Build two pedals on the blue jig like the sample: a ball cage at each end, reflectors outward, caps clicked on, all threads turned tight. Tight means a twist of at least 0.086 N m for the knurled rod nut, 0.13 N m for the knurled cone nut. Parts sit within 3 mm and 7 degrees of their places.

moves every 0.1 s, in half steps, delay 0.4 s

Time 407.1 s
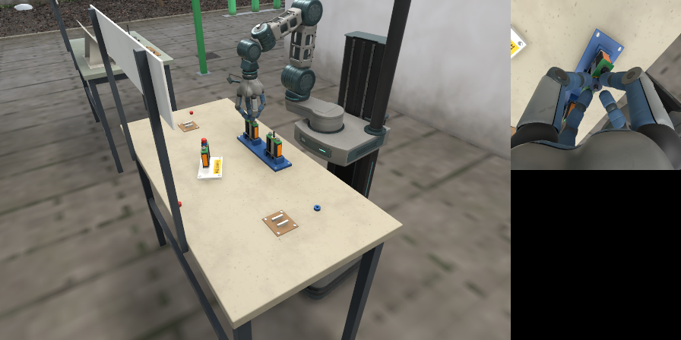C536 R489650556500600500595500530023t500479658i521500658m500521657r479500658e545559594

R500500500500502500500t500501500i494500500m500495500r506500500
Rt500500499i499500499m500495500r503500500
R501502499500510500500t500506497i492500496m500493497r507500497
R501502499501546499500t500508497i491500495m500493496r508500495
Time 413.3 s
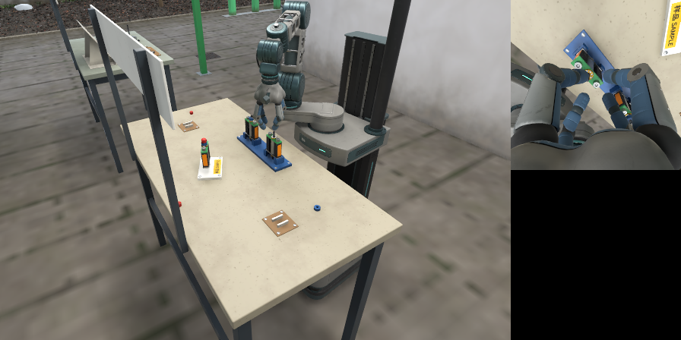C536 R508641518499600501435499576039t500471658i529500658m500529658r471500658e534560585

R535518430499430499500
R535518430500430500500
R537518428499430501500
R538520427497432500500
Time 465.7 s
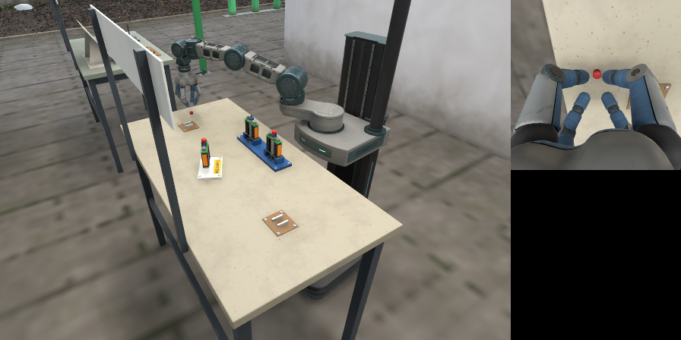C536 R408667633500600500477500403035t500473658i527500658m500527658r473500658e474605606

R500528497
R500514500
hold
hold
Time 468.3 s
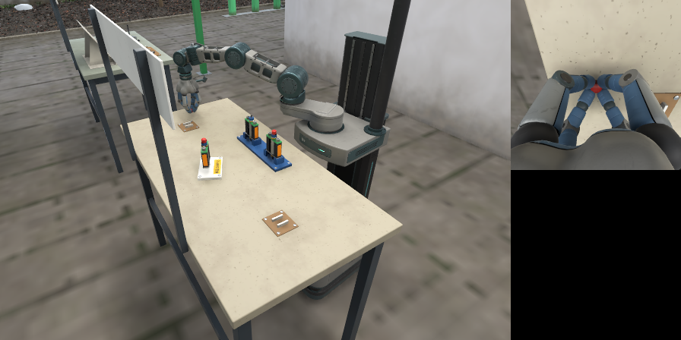C536 R410673630500600500477500403013t500485658i517500657m500517658r484500657e477599606

R589448417
R591454415499500499500
R592458414
R593460412
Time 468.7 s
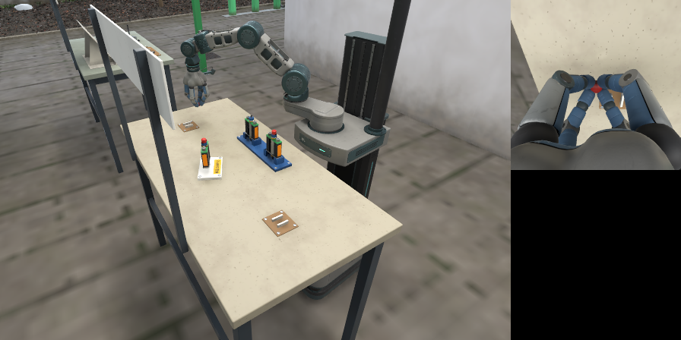C536 R424661618500600501477501403013t500485658i517500657m500517658r484500657e490581601

R592462414e592466480
R593466412
R593468412
R593470410
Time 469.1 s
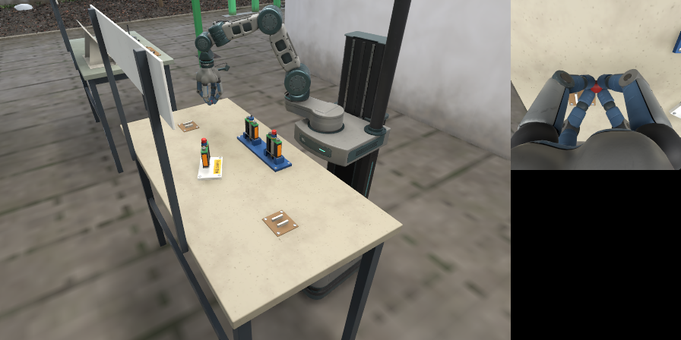C536 R443651599499600501477500403013t500485658i517500657m500517658r484500657e510566594

R592474411
R592480414
R588486418
R573494429
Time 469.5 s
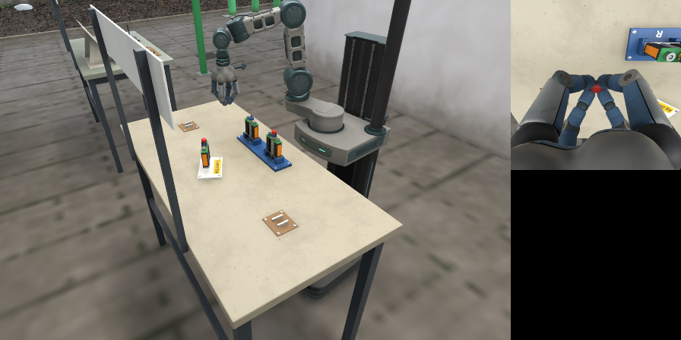C536 R463644581499600501477500403013t500485658i517500657m500517658r484500657e530559590

R558502444
R537510464
R522514479
R510510490
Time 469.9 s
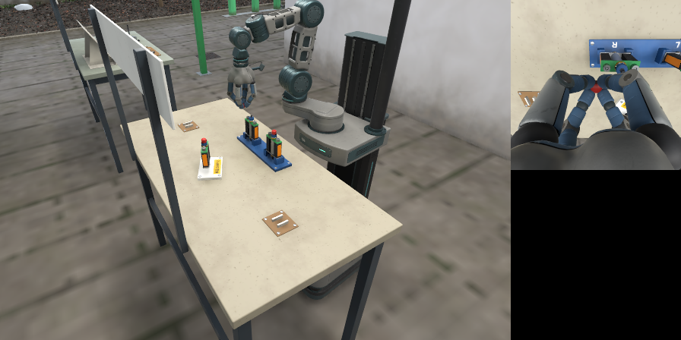C536 R483640562499600501477500403013t500485658i517500657m500517658r484500657e547560592

hold
hold
hold
R499508499
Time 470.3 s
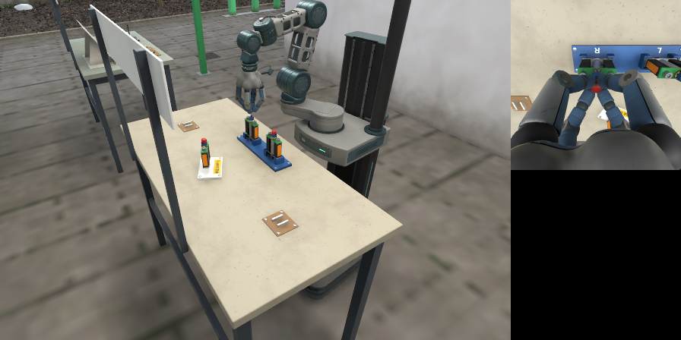C536 R489642556500600500477500403013t500485658i517500657m500517658r484500657e549561593

R499516499
R500518500
R500516500
R500514500
R500512500
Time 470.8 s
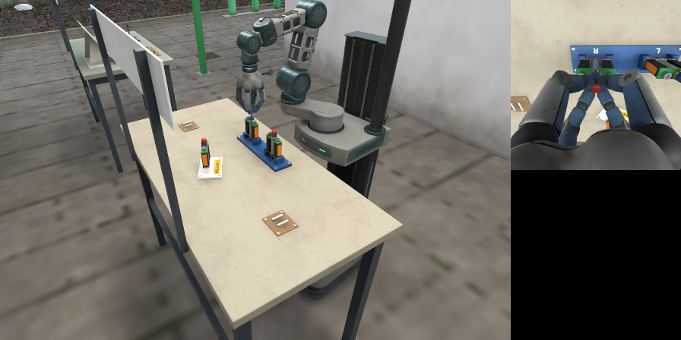C536 R489643556500600500477500403013t500485658i517500657m500517658r484500657e548561593

R500510500
hold
hold
R499502499t500509496i487501494m501485493r511501495
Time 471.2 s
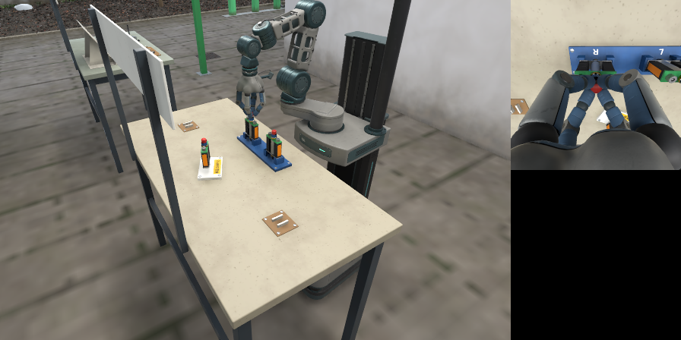C536 R489647556500600500477500403013t500485658i517500657m500517658r484500657e547561592

Rt500516491i478501487m501475485r521501488
R501502499t500522487i469501479m501466477r530501480
R501504499t500523487i469501479m501466477
R500506500t500522487m501466477
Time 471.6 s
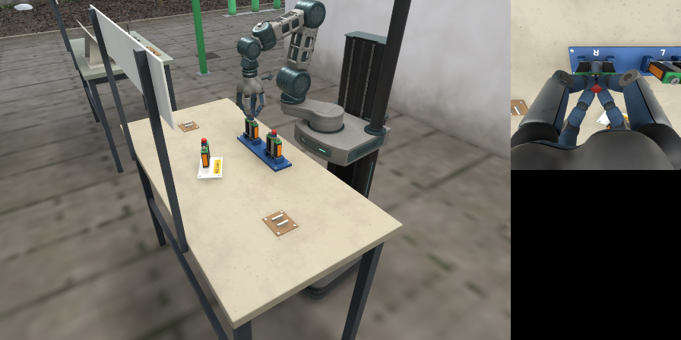C536 R489648556500600500477500403013t500485658i517500657m500517658r484500657e547561592

Rm501467477
R500508500
R500512500
R501514499
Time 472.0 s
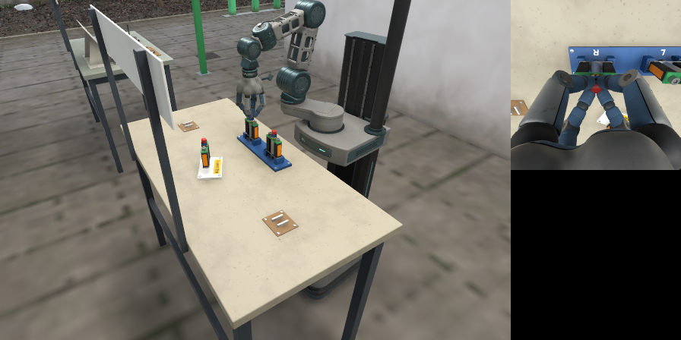C536 R489648556500600500477500403011t500486657i516500657m500516658r485500657e547561592

hold
R500514500
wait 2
R500516500
hold
R501518499
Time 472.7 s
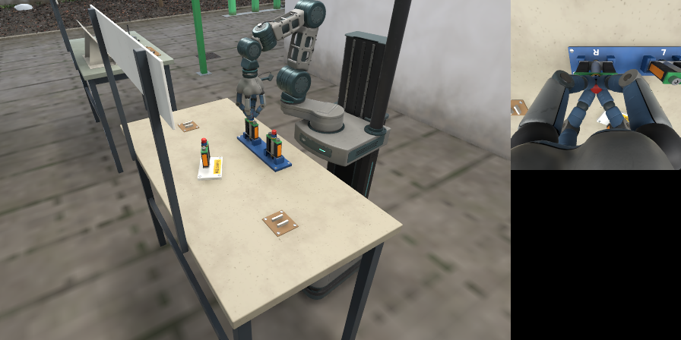C536 R489648556500600500477500403011t500486657i516500657m500515658r485500657e547561592

R500518497
hold
R500520497
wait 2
R500516497
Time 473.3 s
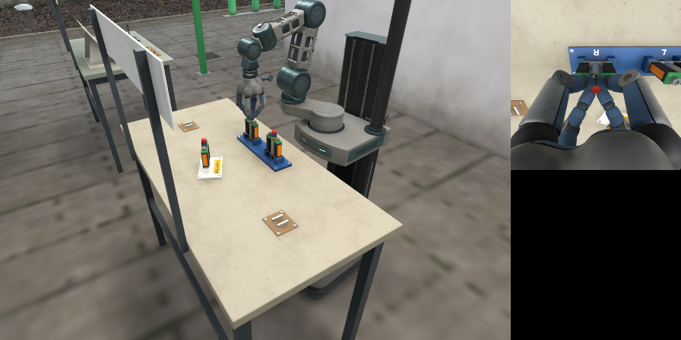C536 R489649556499600500477500403011t500485657i515500657m500515657r485500656e547561592

R500510497e493496504
R500506497
R501502499
R500500497
R500496497
hold
R500496497
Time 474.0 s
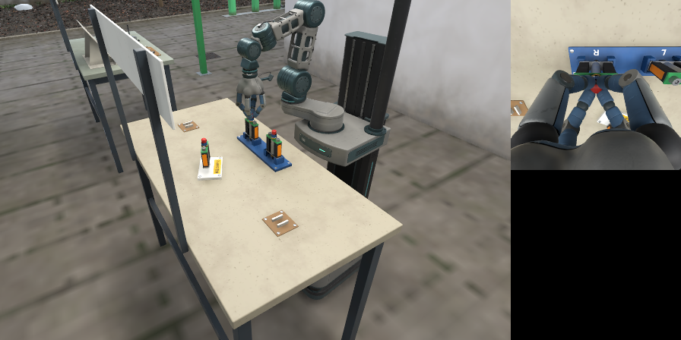C536 R489648556500600500477500403011t500485657i515500657m500515657r485500657e546560593

hold
hold
R500500500
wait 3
R500498497t500514492i481500489m500479488r519500489
R500496497t500502499i497500498m500496498r503500498
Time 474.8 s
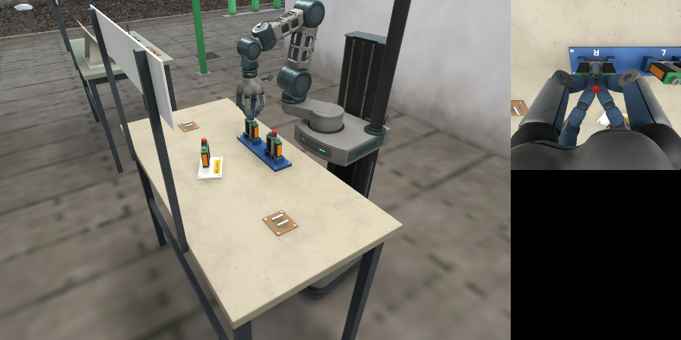C536 R489648556500600500477500403011t500485657i516500657m500516658r485500657e547560593

Rt500498500i502500500m500502500r498500500
Rt500497500i504500500m500504500r496500500
Rt500492500i507500500m500507500r493500500
Rt500492499i508500500m500507499r492500500
Rt500494499i504500500m500505499r495500500
Rt500499500m500502500
R500498500t500494500i506500500m500507500r494500500
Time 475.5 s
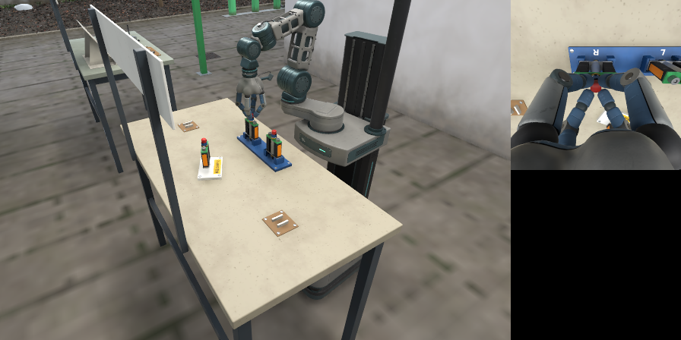C536 R489648556500600500477500403018t500482658i519500657m500518658r482500657e547560593

R500484500t500483500i518500500m500518500r482500500
R499464499t500482500i518500500m500518500r482500500
R494438491
R490418479
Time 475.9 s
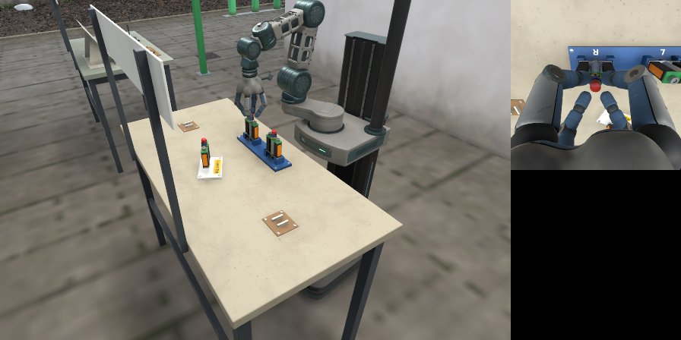C536 R489648556500600500477500403031t500475657i525500657m500525657r475500657e547560593

R479412459
R470418440
R467438434
R471456442
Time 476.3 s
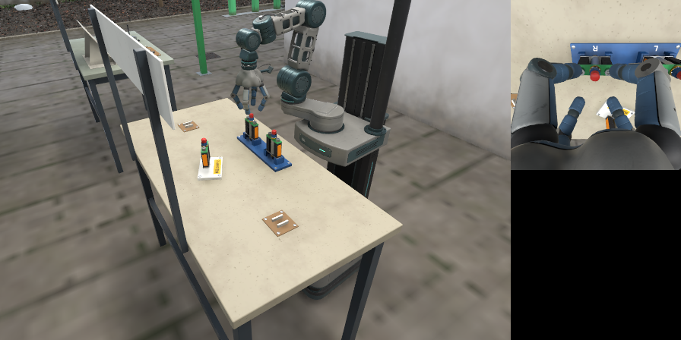C536 R488635554500600500477500403066t500457657i542500657m500542657r458500657e548561593

R478472457
R486484471
R493494487
R499498496
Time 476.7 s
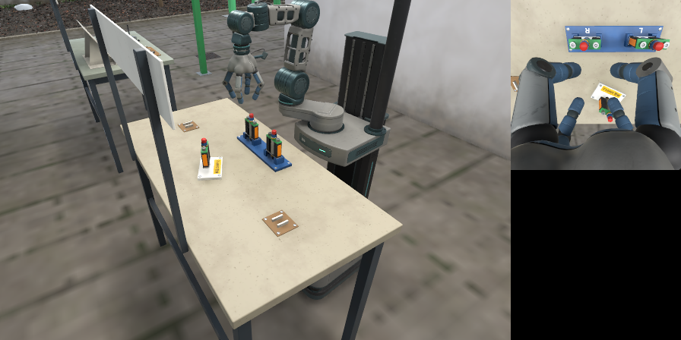C536 R482622543500600500477500403067t500457657i543500657m500543657r457500657e541560587

hold
hold
hold
hold
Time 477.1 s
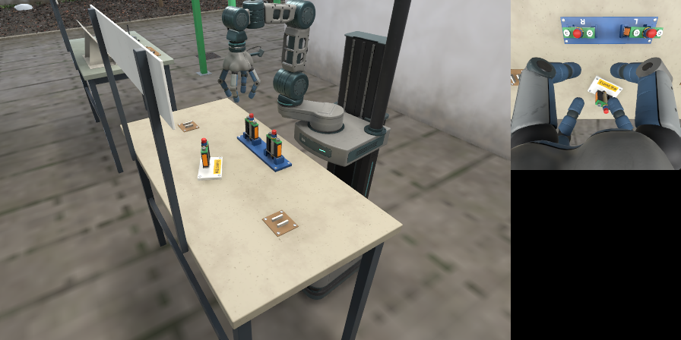C536 R480619538500600500477500403067t500457657i543500657m500543657r457500657e536559582

hold
hold
hold
hold
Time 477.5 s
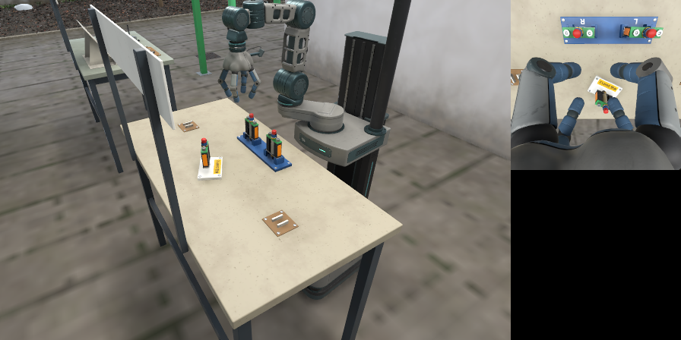C536 R480619538500600500477500403067t500457657i543500657m500543657r457500657e536559582

hold
hold
hold
hold
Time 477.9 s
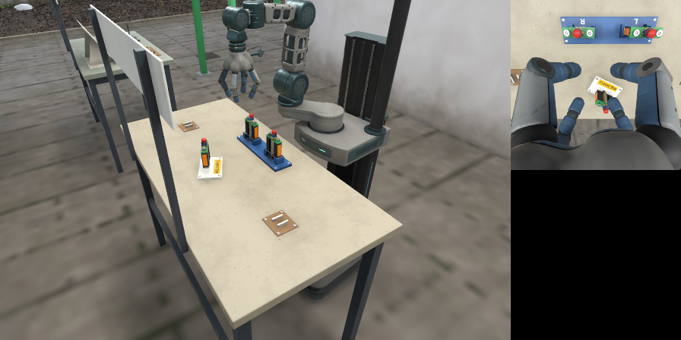C536 R480619538500600500477500403067t500457657i543500657m500543657r457500657e536559582

done
